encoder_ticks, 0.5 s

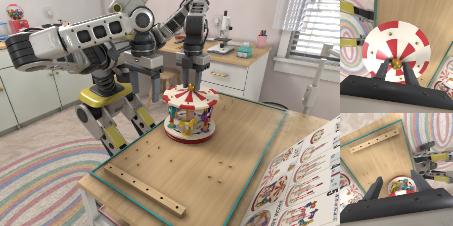R joints 128 59 -104 107 -66 103 146, 385 -270 241, 0 0 -100, -99 13 0, 76. L joints 128 -1 -114 77 133 -79 153, 423 -55 199, 0 0 -100, 100 -5 0, 39. Torso joints 221. Base. Camera 793 -739 527, -49 72 -50, 83 56 0
3508,2720,869,3266,1302,3217,3710,76,3499,2035,748,2924,3560,1149,3783,39,221,0,0,2048

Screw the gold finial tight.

3508,2720,869,3266,1302,3217,3710,76,3498,2035,749,2924,3559,1148,3778,13,221,0,0,2048
